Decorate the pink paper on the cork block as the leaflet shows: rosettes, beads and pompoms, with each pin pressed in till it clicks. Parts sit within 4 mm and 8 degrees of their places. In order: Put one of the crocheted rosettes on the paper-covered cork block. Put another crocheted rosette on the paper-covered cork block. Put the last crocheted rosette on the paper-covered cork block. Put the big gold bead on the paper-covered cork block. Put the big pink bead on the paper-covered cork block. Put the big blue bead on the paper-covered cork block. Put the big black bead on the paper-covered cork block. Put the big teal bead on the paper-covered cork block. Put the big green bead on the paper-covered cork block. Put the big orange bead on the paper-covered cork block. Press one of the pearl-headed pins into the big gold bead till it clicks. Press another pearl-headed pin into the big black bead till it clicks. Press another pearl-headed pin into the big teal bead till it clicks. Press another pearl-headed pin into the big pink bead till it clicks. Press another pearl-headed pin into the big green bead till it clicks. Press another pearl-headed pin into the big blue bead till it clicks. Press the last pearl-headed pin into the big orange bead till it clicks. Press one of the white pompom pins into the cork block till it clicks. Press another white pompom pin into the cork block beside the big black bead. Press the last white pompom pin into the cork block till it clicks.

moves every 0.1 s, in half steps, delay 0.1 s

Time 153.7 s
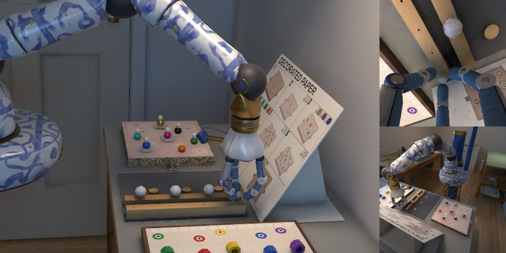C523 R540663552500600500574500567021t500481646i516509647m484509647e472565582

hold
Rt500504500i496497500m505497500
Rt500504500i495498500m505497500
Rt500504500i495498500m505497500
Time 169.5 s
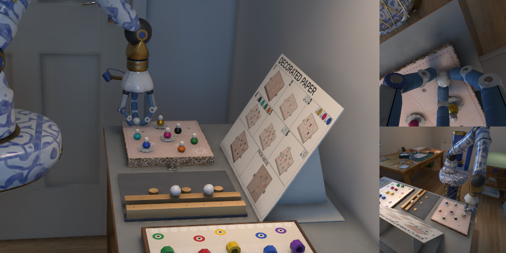C523 R476666661500600500574500567023t500481646i517510645m484510646e422548635

R502462495t500498500i501500500m497501500e485482490
R504458486t500498500i501500500e485478485
R510466460t500497500i502501501e496474475
R518476431m498501500e509470466
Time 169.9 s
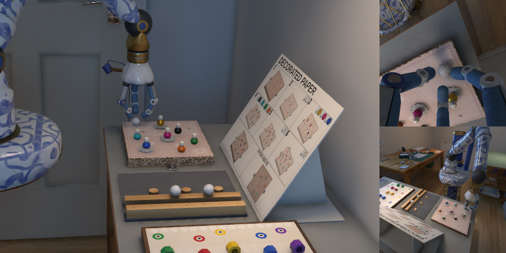C523 R477659660500600500574500567027t500479646i519511645m481511646e420544632

R526486409t500498501e519472460
R528494396e525476457
R530498391500498500500e529480457
R529500389e530482459
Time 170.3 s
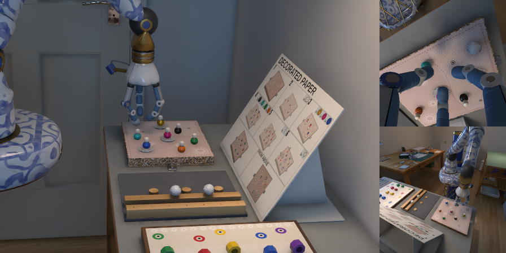C523 R482656642500600501574499567031t500476647i520512646m479512646e423538624

R528500392
R528500392
R528500392
R530500391
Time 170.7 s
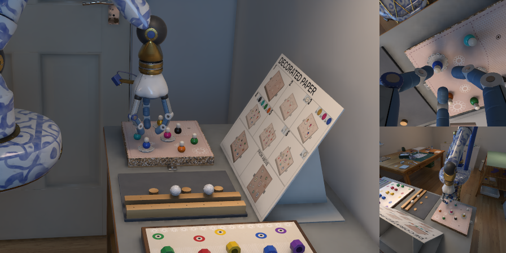C523 R488655619500600501573499568032t500476647i520512646m479512646e430535614

R530500391
R530500391e535504463
R530500391
R531500393
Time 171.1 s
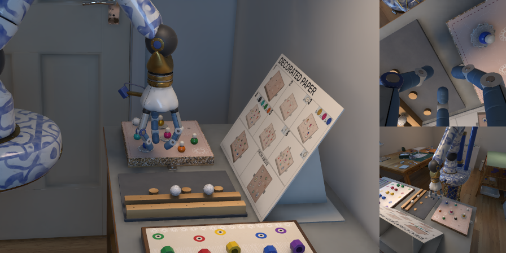C523 R494656596500600501573499568032t500476647i520512646m479512646e438534605

R529500394
R527502395
R528504399
R526506409e537520464
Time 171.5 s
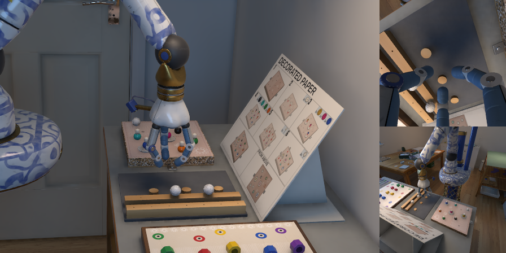C523 R501656573500600501573500568032t500476647i520512646m479512646e446536595

R517510434
R509512461
R504508482
hold
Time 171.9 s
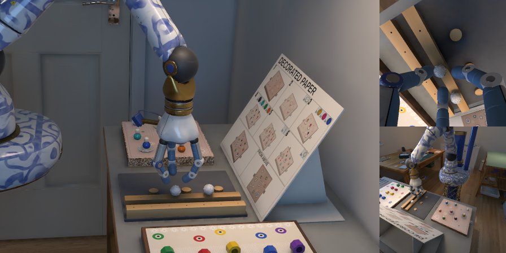C523 R505658558500600500573500568032t500476647i520512646m479512646e453540588

hold
hold
R500506500
R502514499
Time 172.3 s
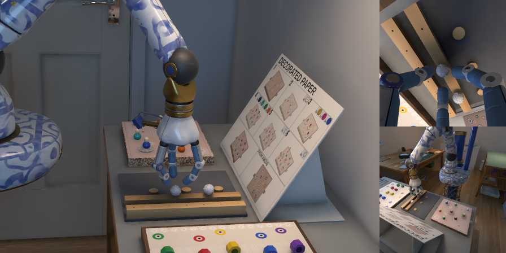C523 R505658558500600500573500568032t500476647i520512646m479512646e453540588

R502522499
R502524499
R500522500
R500516500
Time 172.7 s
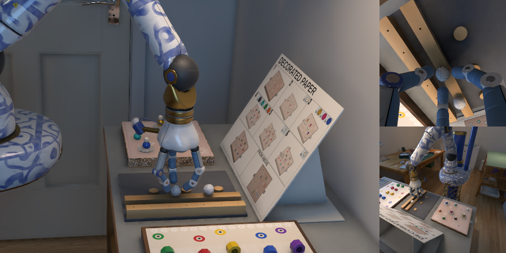C523 R505662557500600500573500568032t500476647i520512646m479512646e455542588

R500508500
hold
R500500500
Rt500503500i498499501m501499501
Rt500505500i497498501m503498501
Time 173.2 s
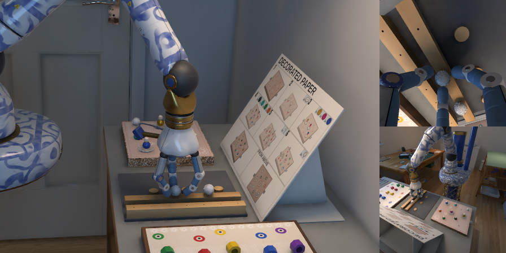C523 R505665557500600500573500568032t500476647i520512646m479512646e457543587

Rt500505500i496498500m504498500
Rt500505500i495497500m505497500
Rt500503499i495497498m504497498
Rt500508496i490494495m510494495
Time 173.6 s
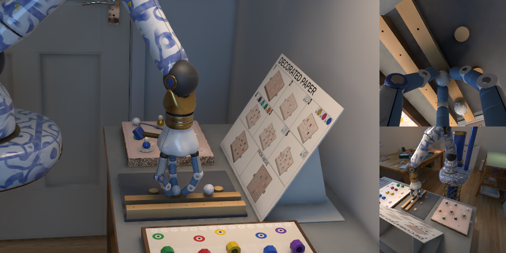C523 R505665557500600500573500568022t500482647i516510647m483510647e457543587

Rt500510495i487492493m512493493
Rt500507497i492495496m508496496
R500498500i492494496
R500486500
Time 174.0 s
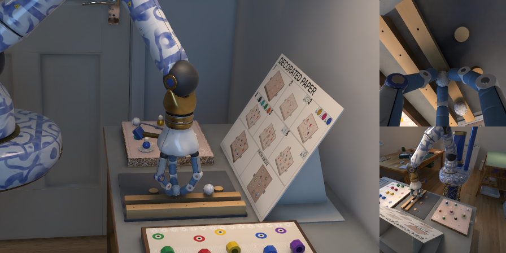C523 R505665558500600500573500568018t500483646i515509646m485508645e457543587

R500470500t500507497
R500448500
R501434506500498500500
R502440529500496500500i491494495m508496496
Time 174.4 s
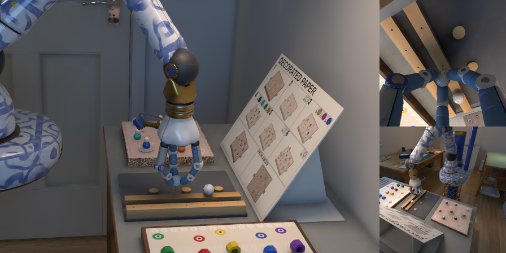C523 R505657558500600500573500568018t500483646i515509646m485508645e453540588

R504458554500492500500t500508496i490493494m510495495e470482529
R508478582500486500500t500507497i491494496m508496497e477492542
R509492602500482500500i492494496
R509500611500482500500
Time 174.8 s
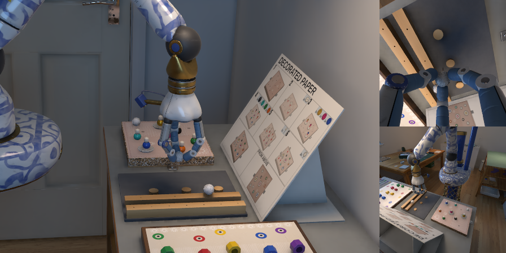C523 R507649571501600500568499574018t500483646i515509646m485508646e447536593

R509500613500482500500
R510500615501482502500
R510500615501482502500m507497497
R510500612500482500500t500506498i493494496e492516545
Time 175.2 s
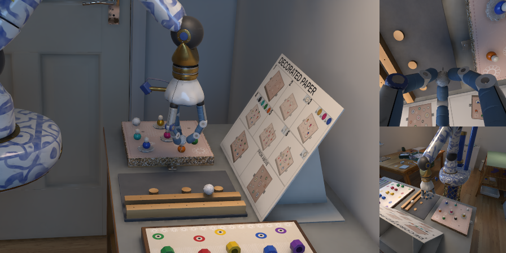C523 R508649595500600500557500582018t500483646i515509646m485508646e443537602

R509500611502482499500e492520545
R510500612502482499500e494522544
R510500612502482499500i493495496m506497497
R510500612500482500500t500505498i494495497
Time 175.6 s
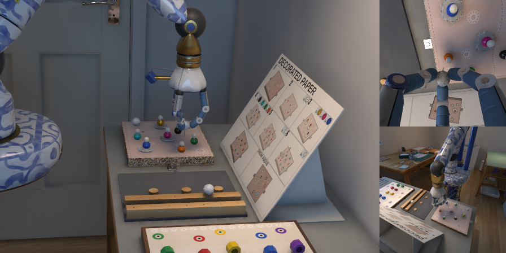C523 R510649619500600500546500589018t500483646i515508646m485508646e442541612

R509500613500482500500
R511498614502482499500t500506497i493495496
R510498612502482499500t500507497i492494496m507496497
R510504604502482499500e507546539
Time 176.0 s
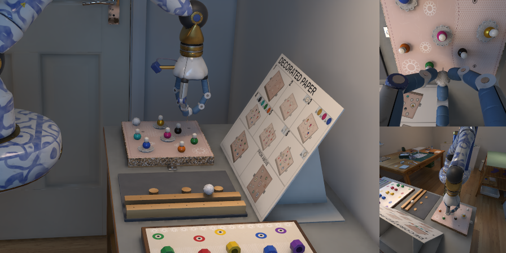C523 R512649644500600500534500594018t500483646i515508646m485508646e443548620

R508510591502484499500e508546536
R505518561502490499500
R504522529t500506497i493495496m506497497
R502516508502498499500t500505498i495496497m505498498
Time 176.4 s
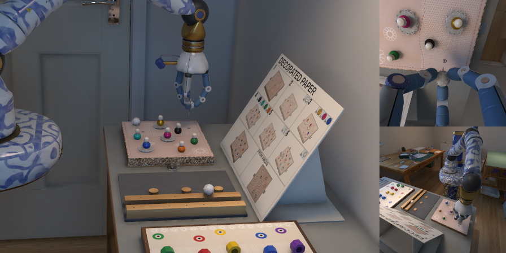C523 R513652660500600500525500597018t500483646i515508646m485508646e445557628

Rm504498498
hold
Ri494495497m505497498
R500502500
R500510500501500497500
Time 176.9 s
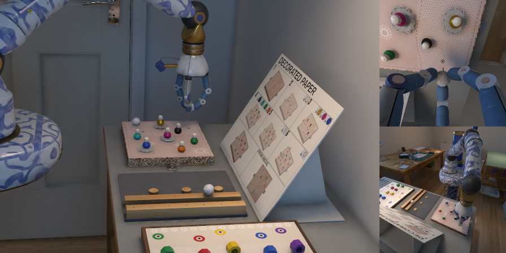C523 R513653661500600500524500597019t500483646i515509646m485509646e445558628

R499518498499500494500
R499522498499500494500
R500524500t500507497i492494496m507496497
R500522500t500511495i487491493m512493494
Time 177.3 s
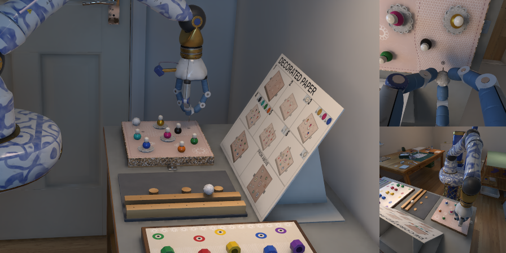C523 R513656661503600500524499597019t500483646i515509646m485509646e444559629

R500520500t500513494i485490491m514492492
R500522500m514492492
R500524500
R500526500
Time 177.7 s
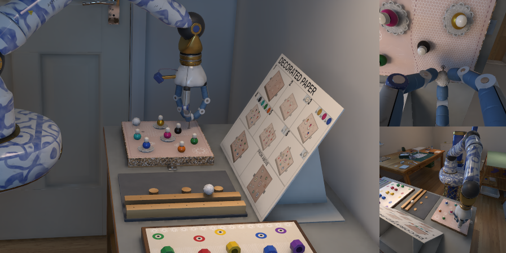C523 R513661661504600500524499597017t500483646i514508646m485508646e445561630

R500528500
R500528500t500515493i483489490m516491491
R500526500t500516491i481487488m518490489
R502518499t500518490i479486486m521489487
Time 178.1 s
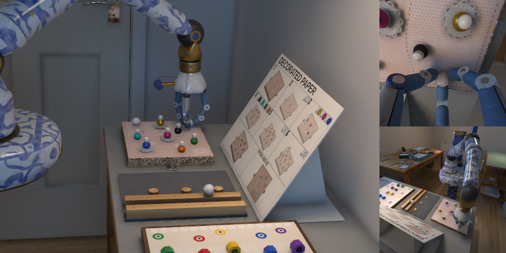C523 R513666661504600500524499597017t500483646i514508646m485508645e447563631

Ri478487486m521488487
Rt500517491m521488487
R500516500
hold
R500508500
R500500500t500513494i483490490m516491491
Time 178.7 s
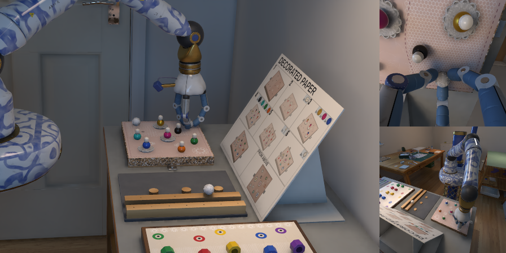C523 R513666660504600500524499597016t500484645i514508645m486508645e447563631

R502500499t500504498i494496497m506497497
Rt500499500i501500500m500501500
Rt500499500i501501500m499501500
Rt500498500i501501500m499501500
R500500500
R500498500t500498500i501501500m498501500
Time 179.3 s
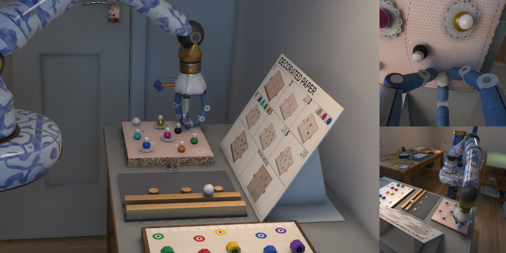C523 R513666660504600500524499597021t500481646i517510646m484509645e447563631

R500488500t500498500i502501500m497501500
R500474500m498501500
R501462497i502501500m498501500
R502458490t500498500i502501500e488478495
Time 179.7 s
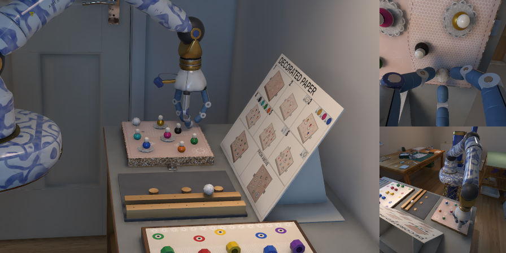C523 R513663661504600500524499597026t500479646i518510646m482510645e446562630

R504464466t500498501m498501501
R504476439t500498501m498501501
R507486412i501501501
R510492400t500499500
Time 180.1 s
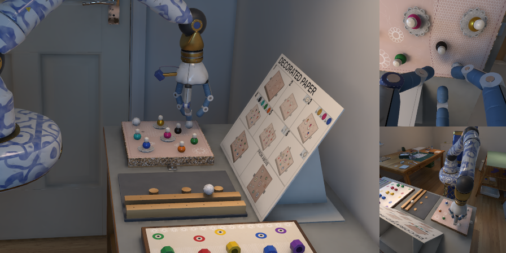C523 R514656651504600500524499597030t500477647i520511646m480511646e445556627

R510498392499500503500
R509500391e514478458
R510500392e514482458
R511498394e515484456
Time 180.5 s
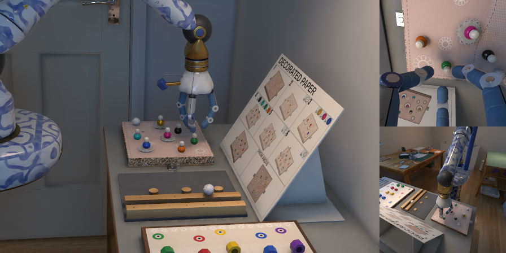C523 R517656629503600500524499597031t500476646i521512647m480511646e447549617

R510500392499500503500e518486454
R510500392e520488453
R510500392e520492453
R510500392e520494453
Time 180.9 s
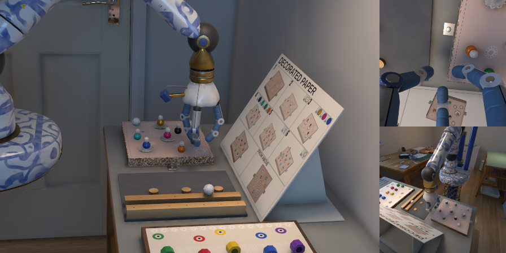C523 R519656606502600500524499597031t500476646i521512647m480511646e451546607

R511500394e520498453
R511500394501500502500e522502452
R510500395
R510500397
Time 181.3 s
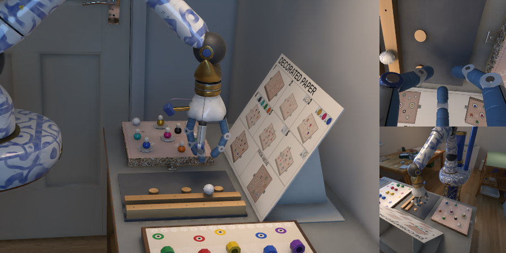C523 R522656583501600501524499597031t500476646i521512647m480511646e455545597

R509504402498500501500
R508508414
R507510437
R502512462
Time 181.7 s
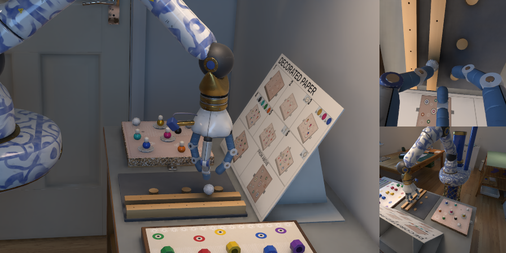C523 R524657564500600501524499597031t500476646i521512647m480511646e460547586

R501508486
hold
R500500500
hold
hold
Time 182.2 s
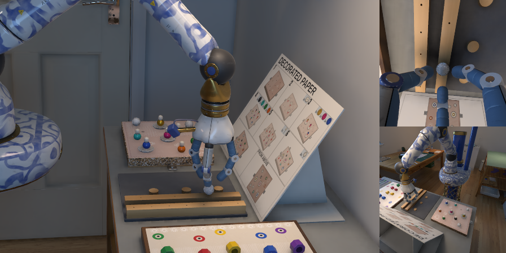C523 R524658561501600500524500597031t500476646i521512647m480511646e461548584

R498506501
R498512501
R498522501
R497526499
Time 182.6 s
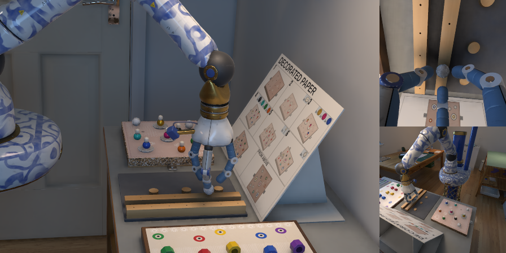C523 R524660561501600500524500597031t500476646i521512647m480511646e462549584

R499522498
R500514500
R500508500
R500504500
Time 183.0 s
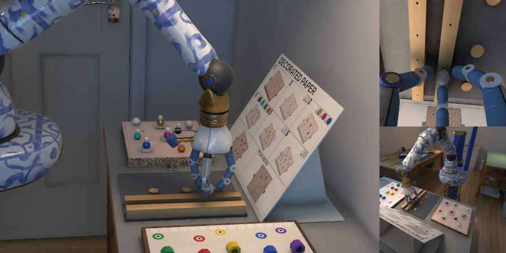C523 R524664561500600500524500597031t500476646i521512647m480511646e463551583

R500502500
Rt500503500i497498500m502499500
Rt500505500i495497500m504498500
hold
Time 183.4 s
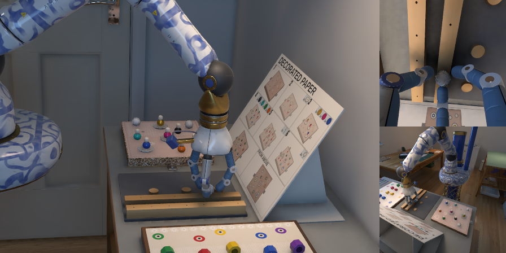C523 R524665561501600500524500597029t500477646i520511647m480511646e464551583

Rt500504500i496498499m504498500
Rt500503499i495497498m504498499
Rt500507497i490494495m509495496
Rt500510495i486491492m513492493
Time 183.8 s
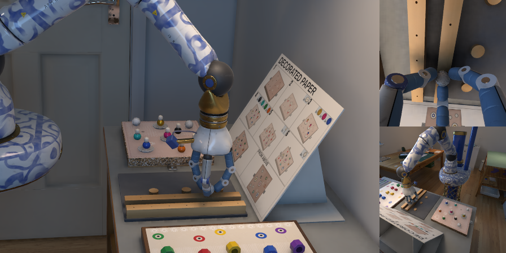C523 R524665561501600500524500597020t500482646i516509647m484509646e464551583

Ri487492493m512493493
R500496500i488493494
R500486500m512494494
R500472500i488493493
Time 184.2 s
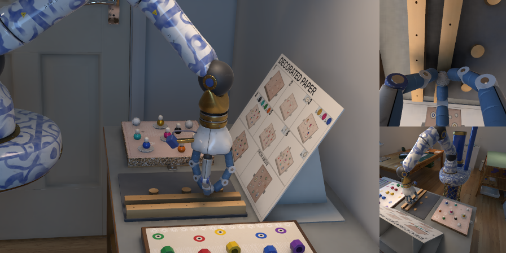C523 R524664561501600500524500597017t500483645i514508646m485508646e464551583

R498450501t500509496i487492493m513494493e482480509
R497434504500498500500
R489440522
R480456543501496502500
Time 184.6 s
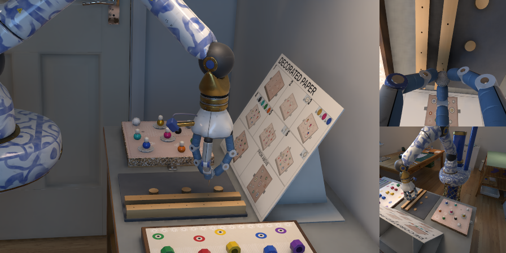C523 R523653561501600500523500597017t500483645i514508646m485508646e460546585

R467476570501494502500
R460490590500492500500
R455498599500490500500
R454500600498490501500
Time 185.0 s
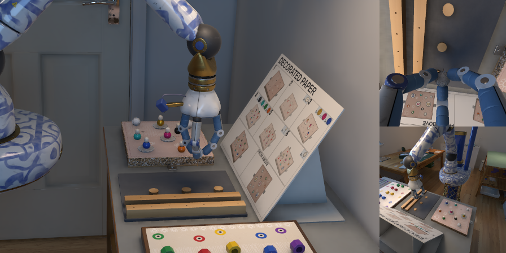C523 R516649577501600500519499598017t500483645i514508646m485508646e452539590

R454500600501490502500e463484545
R454500600501490502500
R454500600501492502500
R454500600500492500500
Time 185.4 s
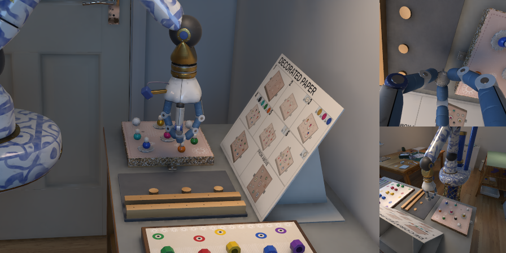C523 R506649598501600500511500599017t500483645i514508646m485508646e443535599

R454500600500490500500
R455500599501490502500
R456500601501490502500
R456498601500492500500e468502538
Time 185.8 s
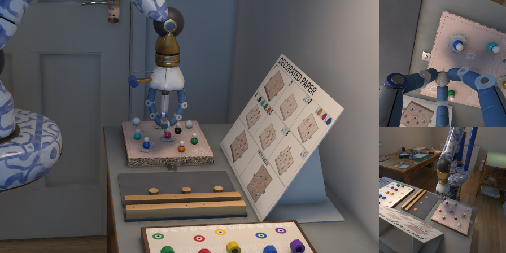C523 R496649619500600500505500600017t500483645i514508646m485508646e436533606

R454498600500492500500e467504540
R454500597502490499500e472506537
R458504591503490501500
R464510581501492502500
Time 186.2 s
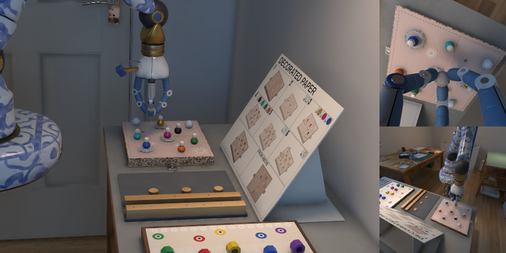C523 R486649641501600500498500600017t500483645i514508646m485508646e429534614

R475518554
R486522525
R497514506
hold
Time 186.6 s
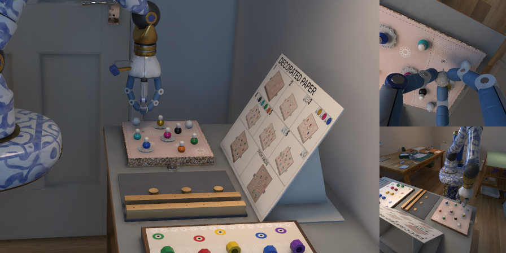C523 R482653650500600500496500600017t500483645i514508646m485508646e427537620

hold
hold
R500510500498498496500
R500520500
R498524501496500497500
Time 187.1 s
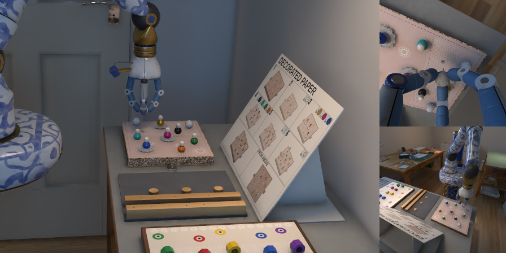C523 R482654650501600500495500600017t500483645i514508646m485508646e427537620

R500524500t500511495i485491491m515493492
R500522500t500516492i479487486m521489487
R500520500
R500520500
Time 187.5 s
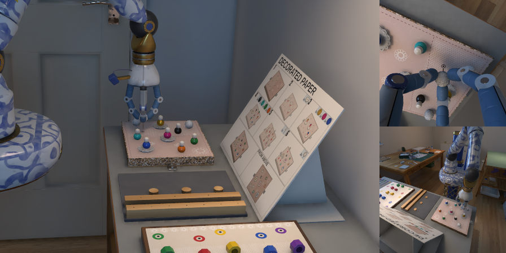C523 R482659650502600498495502600017t500484645i514508646m485508645e429540623

R499524498i479487486
R499526498
R500528500
R500528500
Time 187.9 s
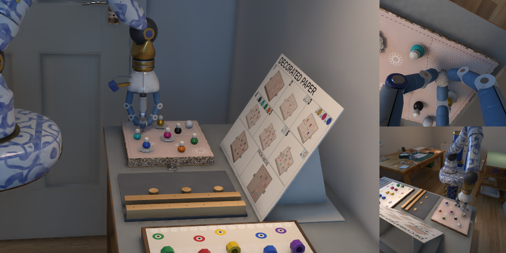C523 R482664650502600498495502600016t500484645i514508646m485508645e430542624

R500526500
R500518500
hold
hold
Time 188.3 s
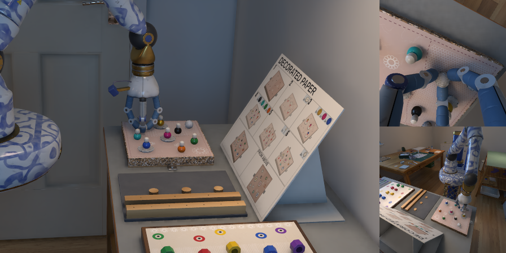C523 R482666650502600498495502600016t500484645i514508645m485508645e432544625

R500508500
R500500500t500512494i483490490m516491491
R500500500t500504498i494497497m506497497
Rt500499500i501500500m500501500
Rt500499500i501501500m499501500
Rt500498500i501501500m499501500
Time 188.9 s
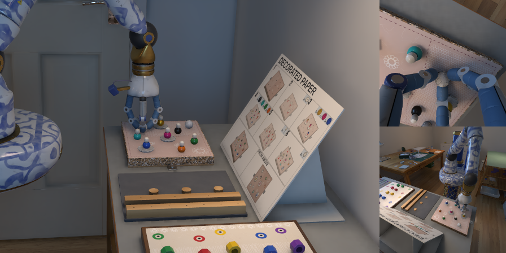C523 R482666650502600498495502600019t500482645i515509646m484509646e431543625

Rt500499500
R500498500
R500486500
R500468500t500498500i502501500m498501500e483486493
R498440496t500491500i509504500m493504500e471470484
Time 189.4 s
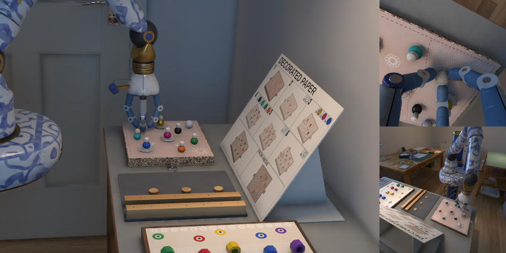C523 R482664650502600498495502600022t500481645i516510646m483509646e431543624

R494414494t500485501i514508501m487508501
R480402484t500481501i517510501m483510501
R464402471t500480501i518510501m482511501
R447414460t500480500i518510500m482510500
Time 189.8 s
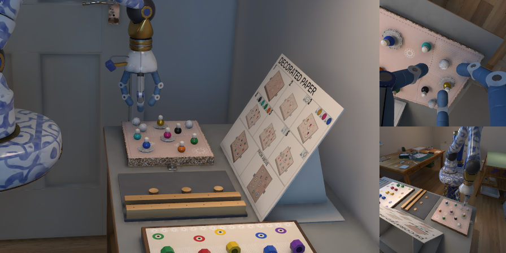C523 R479646648502600499495502600054t500464646i530517647m470517647e424534618

R433428447t500481500i518510500m483510500
R422442440t500481500i517510500m483510500
R419452437t500483500i517510500m483510500
R420458439t500482500i517510500m483510500
